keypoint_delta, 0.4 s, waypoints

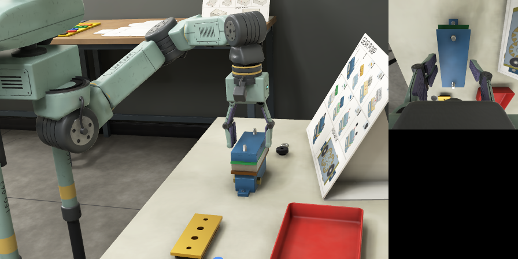R 93 446 1163, 0 100 0, 95 0 -31, 70. Base. Camera 1406, -2 34 94, 100 7 0

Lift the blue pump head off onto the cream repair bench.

R500505500500501500500501500 B500500500
